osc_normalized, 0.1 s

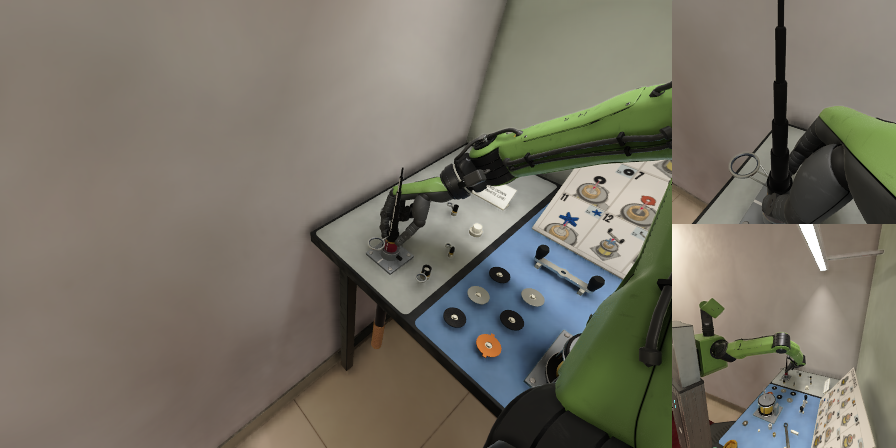R 462 -356 59, -19 49 -85, 93 38 1, 8, tips 19 31 124, 16 62 126, 6 46 62, -10 43 56. Base. Head -27 44. Camera 121 -63 519, 64 -32 -70, -46 -89 -2

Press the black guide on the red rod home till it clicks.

[0.006, -0.002, -0.017, -0.005, 0.002, -0.004, 1.00, 0.000, 0.000, 0.000, 0.000, 0.000, 0.000, 0.000, 0.000, 0.000, 0.000, 0.000, 0.000, 0.000, 0.000, 0.001, 0.000, 0.000]
